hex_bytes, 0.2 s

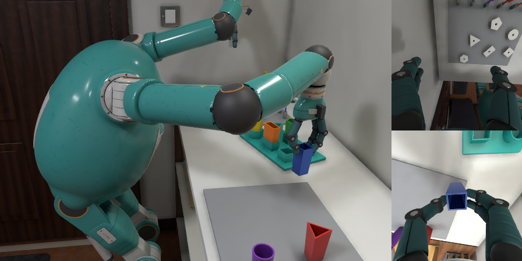R 289 455 836, 0 100 0, 89 0 45, 30, tips 0 -24 145, 12 24 146, -12 23 146. L 152 325 1546, 0 100 0, 14 0 -99, 126, tips 0 75 145, 12 -74 147, -12 -74 147. Base. Camera 1434, 0 44 90, 100 -1 0

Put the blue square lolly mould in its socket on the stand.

A138F97BB7FB813828E0A800800800800800800800800800800800800800800800000800800800800800800800800800800800800
